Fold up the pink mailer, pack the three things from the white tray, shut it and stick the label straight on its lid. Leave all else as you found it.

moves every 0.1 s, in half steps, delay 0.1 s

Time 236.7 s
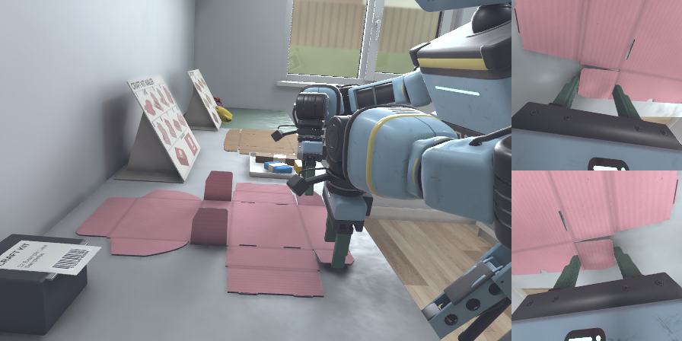C515 R536578493500598478499522598062e571528575 L539578413500598522498478598062e566521328

R501456462462500499497 L499456538538500501500
R501468445475498499500e489500494 L500468553525502501497
R500486430487498500492 L501486568513502498490
R501510420 L499510578507502498500e453512549
R501536420494498498492 L499536578503502499493
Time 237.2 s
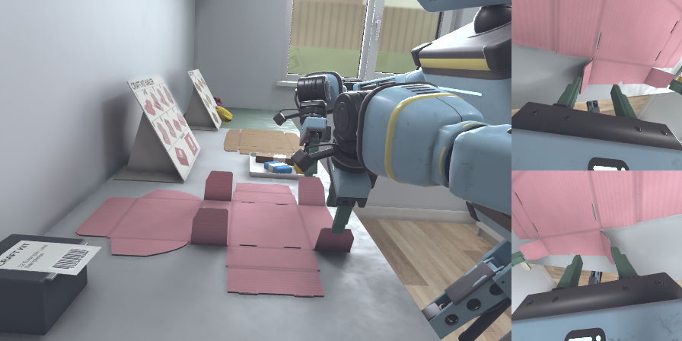C515 R536564485500591458499542591054e571525576 L539564422498591542498458591053e568520326

R501562428499498497500 L500562570501502498500
R500578442 L499578555499500496500
R496568452 L496566547503500499500
R502538467 L500538536
R505526481499500502500 L503526520
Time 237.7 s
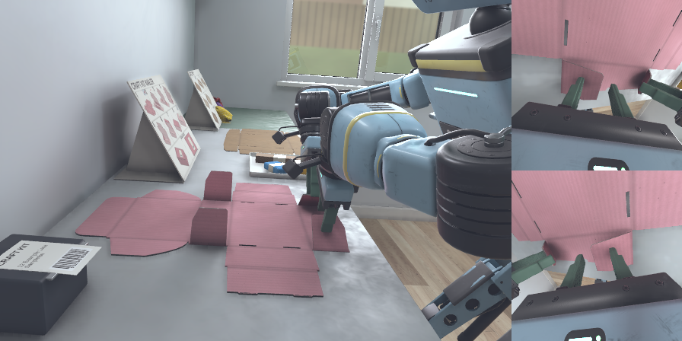C515 R536575468501591458499542591046e561534564 L538575438500591541498459591046e557526340

R501516492 L502514507
R497510497 L499510502
R498506499 L500508500
hold
hold
